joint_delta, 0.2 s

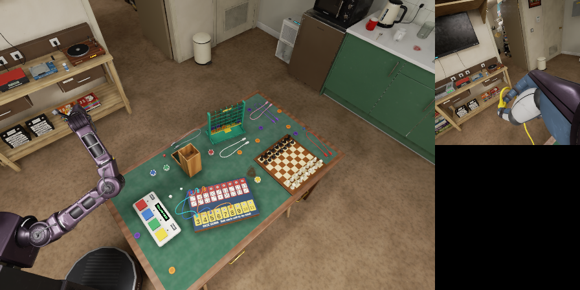R joints 122 59 -76 89 107 -67 69, 513 -179 679, 15 81 -57, 98 -18 0, 2, tips 12 28 104, 13 48 105, 6 38 53, -9 35 47, -18 35 43. Torso joints 734. Base. Camera -214 -833 1472, 59 0 -81, 1 -100 0

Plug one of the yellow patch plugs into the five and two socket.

R500503501505500499503498t501513496i502487495m500500500r500500500l500500500 B500500500
